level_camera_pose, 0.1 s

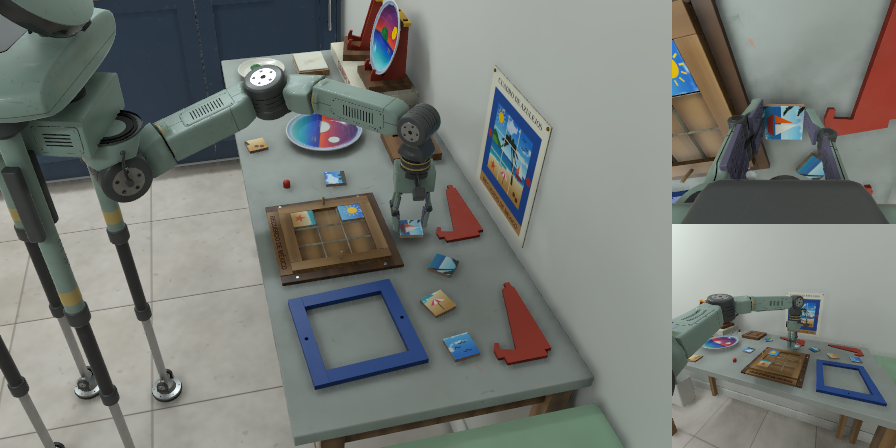R 163 923 1113, 0 100 0, 100 0 3, 51. Base. Camera 959, 0 64 77, 100 0 0
R541731528500600500600500503051 B500500500

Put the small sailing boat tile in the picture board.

R536722526500600500600500506042
